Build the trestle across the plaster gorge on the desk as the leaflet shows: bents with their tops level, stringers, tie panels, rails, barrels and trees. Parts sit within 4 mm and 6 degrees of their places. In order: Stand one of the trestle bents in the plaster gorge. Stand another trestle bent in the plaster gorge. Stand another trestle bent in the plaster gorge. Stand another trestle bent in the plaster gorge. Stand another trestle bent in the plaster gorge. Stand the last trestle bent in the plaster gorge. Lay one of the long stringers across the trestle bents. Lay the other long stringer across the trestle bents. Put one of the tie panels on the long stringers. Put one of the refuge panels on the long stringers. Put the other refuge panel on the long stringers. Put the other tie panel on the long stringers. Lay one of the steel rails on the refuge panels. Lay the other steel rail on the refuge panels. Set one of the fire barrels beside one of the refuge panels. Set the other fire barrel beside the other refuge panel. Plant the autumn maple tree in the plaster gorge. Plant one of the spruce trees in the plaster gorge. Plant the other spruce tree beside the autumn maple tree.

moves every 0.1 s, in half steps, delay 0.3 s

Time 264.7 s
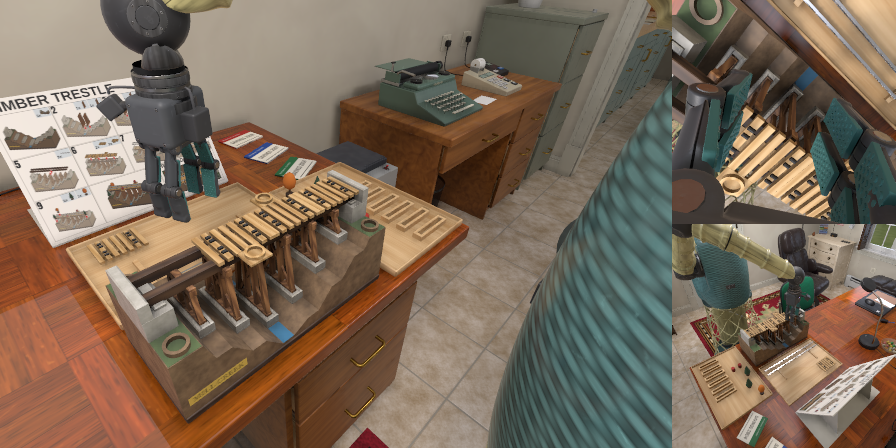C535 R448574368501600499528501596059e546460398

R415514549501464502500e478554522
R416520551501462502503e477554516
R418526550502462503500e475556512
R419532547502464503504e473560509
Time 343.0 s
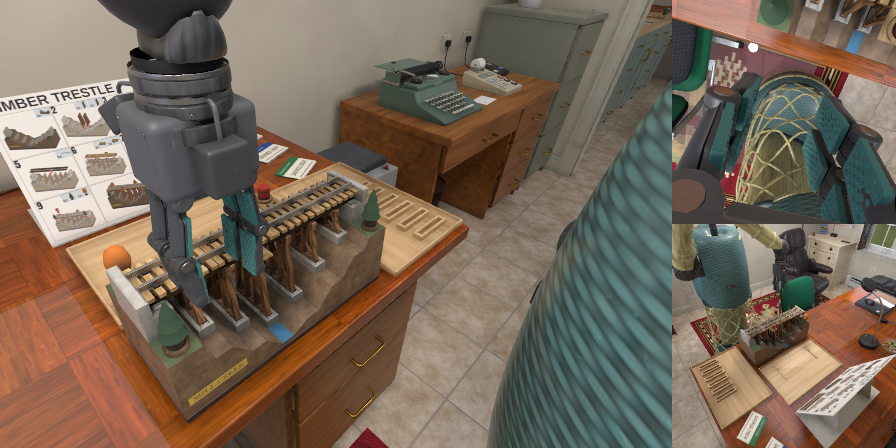C535 R476560316500600500569500572046e552437373

hold
hold
hold
hold
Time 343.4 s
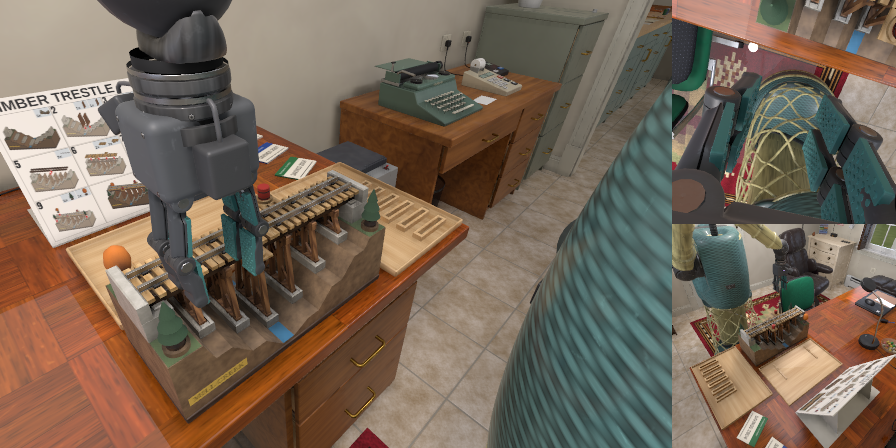C535 R476560316500600500569500572046e552437373

hold
hold
hold
hold
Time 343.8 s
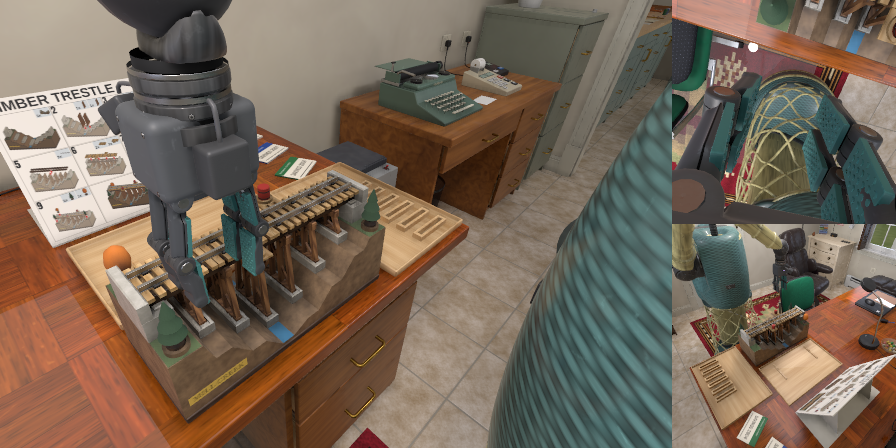C535 R476560316500600500569500572046e552437373

done
